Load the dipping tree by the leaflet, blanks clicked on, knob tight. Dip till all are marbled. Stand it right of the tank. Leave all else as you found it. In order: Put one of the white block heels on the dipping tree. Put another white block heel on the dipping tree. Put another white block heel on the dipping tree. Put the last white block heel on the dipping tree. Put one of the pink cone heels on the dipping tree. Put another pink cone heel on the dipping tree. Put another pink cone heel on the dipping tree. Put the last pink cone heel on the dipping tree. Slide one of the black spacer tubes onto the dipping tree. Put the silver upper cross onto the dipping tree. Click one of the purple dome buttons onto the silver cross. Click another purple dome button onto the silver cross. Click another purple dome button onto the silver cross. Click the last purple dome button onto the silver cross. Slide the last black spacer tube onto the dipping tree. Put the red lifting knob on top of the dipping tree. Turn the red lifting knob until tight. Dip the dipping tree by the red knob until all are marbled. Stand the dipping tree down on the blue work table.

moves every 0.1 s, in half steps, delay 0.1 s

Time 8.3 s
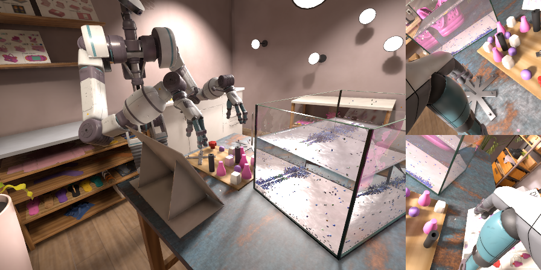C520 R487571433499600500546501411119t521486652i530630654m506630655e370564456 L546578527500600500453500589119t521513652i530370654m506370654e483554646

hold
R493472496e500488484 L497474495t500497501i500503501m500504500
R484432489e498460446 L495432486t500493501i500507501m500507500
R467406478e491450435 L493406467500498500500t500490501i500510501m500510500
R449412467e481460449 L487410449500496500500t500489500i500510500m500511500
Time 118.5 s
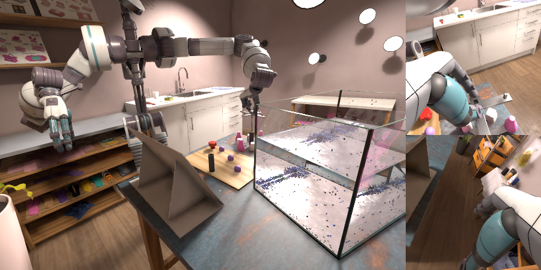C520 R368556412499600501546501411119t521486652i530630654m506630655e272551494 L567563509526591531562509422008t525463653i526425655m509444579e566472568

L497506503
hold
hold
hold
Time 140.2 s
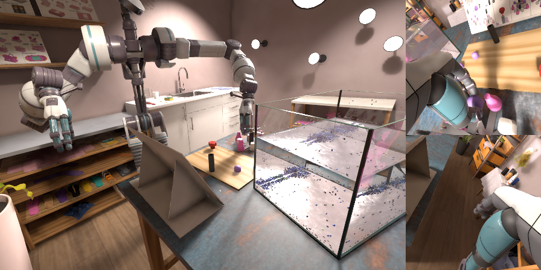C520 R368556412499600501546501411119t521486652i530630654m506630655e272551494 L555587499500600500520500598024t521465653i530420655m506422654e557473620

Lt500501500i500499500m500499500
hold
Lt500501500i500499500m500498500
Li500499500m500498500
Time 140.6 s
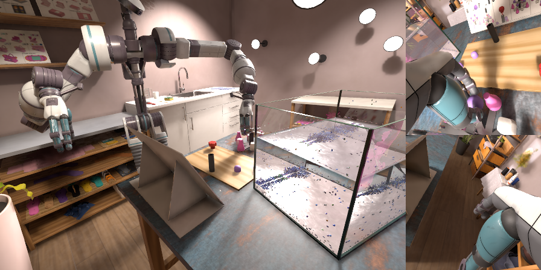C520 R368556412499600501546501411119t521486652i530630654m506630655e272551494 L555588499500600500520500598027t521467653i530419655m506421654e557473619

Lt500505500i500494500m500494500
L500496500m500493500
L498478501
L497460503t500497500i500504499m500502500
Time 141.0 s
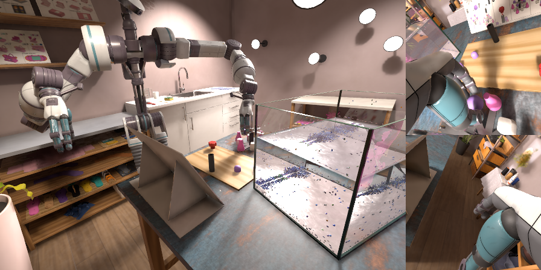C520 R368556412499600501546501411119t521486652i530630654m506630655e272551494 L555587499500600500520500598037t521471653i530413655m505415654e557473619

L497470503t500492500i500509499m500508500
L498492501t500489500i500511500m500511500
Lt500488500i500510500m500510500
Li500504500m500504500
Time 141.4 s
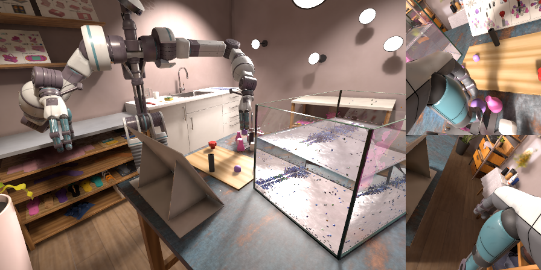C520 R368556412499600501546501411119t521486652i530630654m506630655e272551494 L554582500500600500520500598017t521461653i530424655m505424654e556471622

Lt500497500i500504500m500503500
L500500500t500501500i500501500m500501500
Lt501491497i500507498m500504499
L500502500t500499500i500501500m500501500
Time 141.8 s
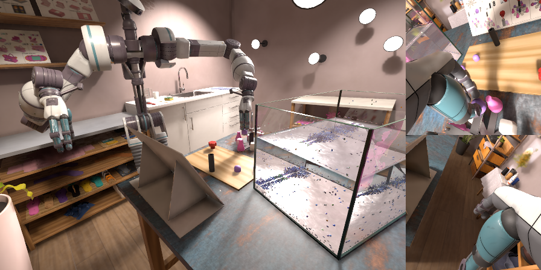C520 R368556412499600501546501411119t521486652i530630654m506630655e272551494 L554582500500600500520500598009t521457653i530428654m505427654e556471622

L500516500t501495498i500503499m500502499
L500528500t501486495i499509497m501505498
L500536500t500502500i500499500m500499500
L499540504t500499500i500499500m500500501
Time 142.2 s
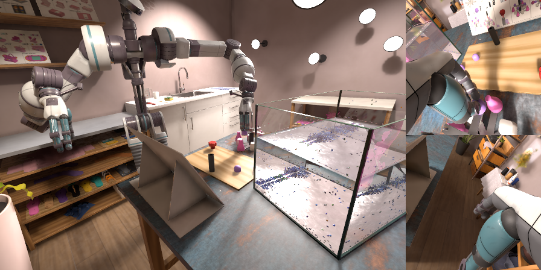C520 R368556412500600501546501411119t521486652i530630654m506630655e272551494 L554585499500600499520501598003t522454652i530432653m506429653e557472620

L501542504i500499501m500500501
hold
hold
hold
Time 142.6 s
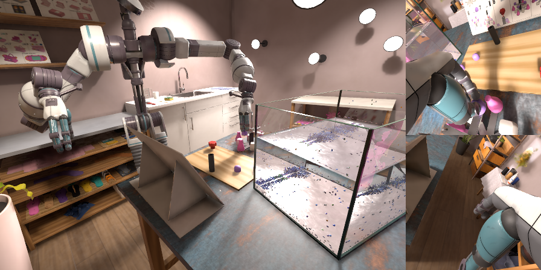C520 R367557413500600501546501411119t521486652i530630654m506630655e272551495 L554585499501600499520501598005t522455652i530431654m506430652e557472620

L502502507501500502500
L499470502t500499500i500498500m500498502
L489456466t500505501i500493500m500494502
L476456427t500513502i500487501m500489501
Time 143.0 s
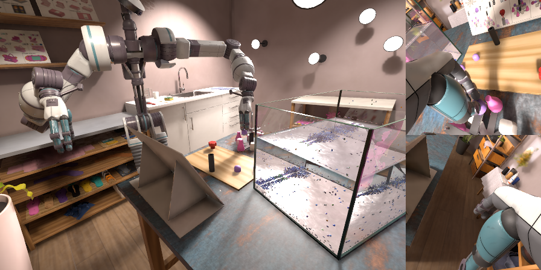C520 R369556412499600501546501411119t521486652i530630654m506630655e272551494 L554580497500600500520500598006t522455652i530429654m506427654e556472621

L468476406t500516502i500485501m500486501e526518426
L465494399t500515500i500486500m500487500e529518410
L466502395501502498500i500491500
L465514399t500505500
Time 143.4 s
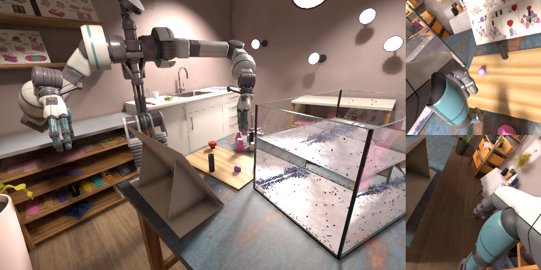C520 R368556412499600501546501411119t521486652i530630654m506630655e272550494 L546578476500600500520500598040t522472653i530412654m506412654e562476603

L467516400
L467520402
L466528404
L468536404e503532397
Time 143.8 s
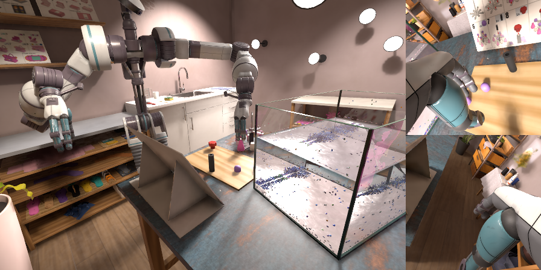C520 R368556412499600501546501411119t521486652i530630654m506630655e272550494 L539582455500600501521499598043t521474654i530410655m506411654e565482582

L470550411498502499500e498532400
L474562420e492538407
L480572443e489540426
L489574466
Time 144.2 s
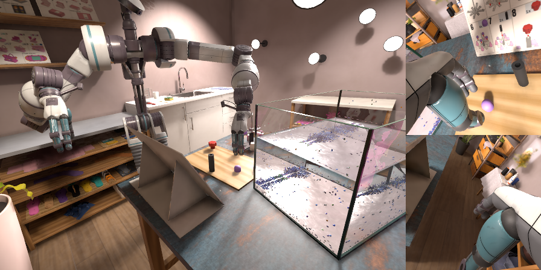C520 R368556412499600501546501411119t521486652i530630654m506630655e272551494 L534594438500600501522499598043t521474654i530410655m506410654e564489562

L495550486
hold
hold
hold
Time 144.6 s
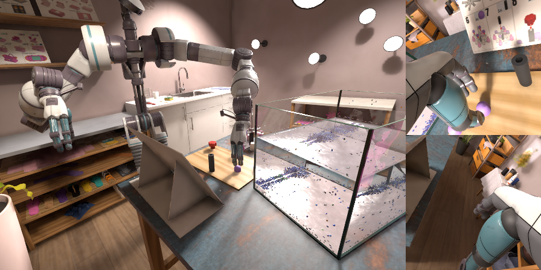C520 R368556412499600501546501411119t521486652i530630654m506630655e272551494 L533600436500600500522500598043t521474654i530410655m506411654e563493559

hold
hold
L502502501
hold
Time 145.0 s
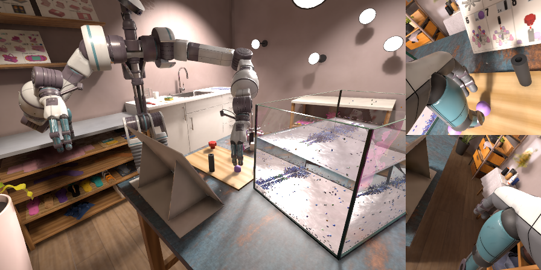C520 R368556412499600501546501411119t521486652i530630654m506630655e272551494 L533600436500600500522500598043t521474654i530410655m506410654e563493559

L502502501
L500502500
hold
hold
L498530499
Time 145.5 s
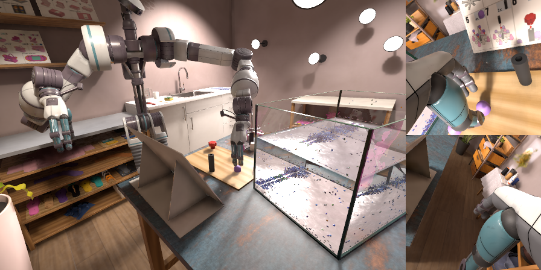C520 R368556412499600501546501411119t521486652i530630654m506630655e272551494 L533600436500600500522500598043t521474654i530410655m506410654e563493559

L496556499t500496500i500502500m500502500
L496556499t500493500i500505500m500505500
L501528496t500493500i500505500
L500510500t500494500i500505500m500505500
